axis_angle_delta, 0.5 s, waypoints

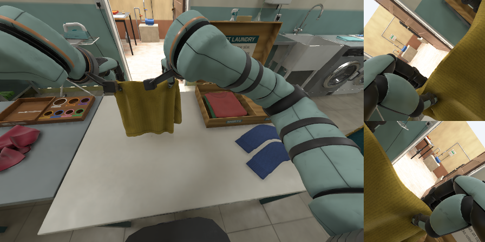R 514 -31 1110, 30 0 -95, 93 20 30, 2, tips 14 35 103, 18 50 105, 5 50 105. L 515 118 1110, 31 0 -95, -93 22 -30, 2, tips 15 -35 103, 17 -50 106, 6 -49 105. Base. Head -9 37. Camera 176 -12 1313, 66 -12 -74, -15 -99 3

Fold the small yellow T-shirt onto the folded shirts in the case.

right position: 1.1 0.0 3.1; rotation: 0.01 -1.00 0.00 6.9; gripper: 0.0; thumb: 0.5 3.3 -2.3; index: -0.2 -2.6 -1.5; middle: -0.1 -1.5 -0.8
left position: 1.1 0.0 3.1; rotation: 0.01 -1.00 -0.01 7.2; gripper: 0.0; thumb: 0.4 -3.3 -2.2; index: -0.1 2.8 -1.5; middle: -0.2 1.3 -0.7
base: 0.0 0.0 0.0
head: -0.1 0.0
